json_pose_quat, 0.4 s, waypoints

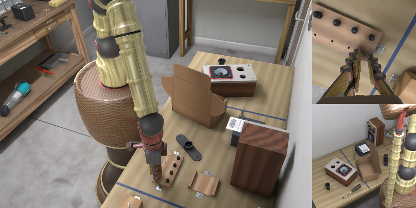R 384 -347 42, -1 0 -100, 42 -91 -1, 14. Base. Camera 692 -876 935, -35 66 -66, 91 41 -7
{"arm": {"position": [0.384, -0.347, 0.042], "rotation": [0.004, -0.976, -0.217, 0.006], "gripper": 0.014}, "base": [0.000, 0.000, 0.000]}

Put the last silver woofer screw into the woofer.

{"arm": {"position": [0.385, -0.347, 0.035], "rotation": [0.003, -0.976, -0.217, 0.005]}}
